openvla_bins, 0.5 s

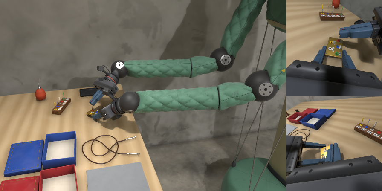R -228 30 1273, -56 75 -36, -77 -30 57, 1. L -196 83 1255, -69 27 67, 56 -38 73, 50. Camera 672, 0 -89 -46

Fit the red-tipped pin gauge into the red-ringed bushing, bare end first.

129 130 129 128 128 128 0 128 128 128 128 128 128 92
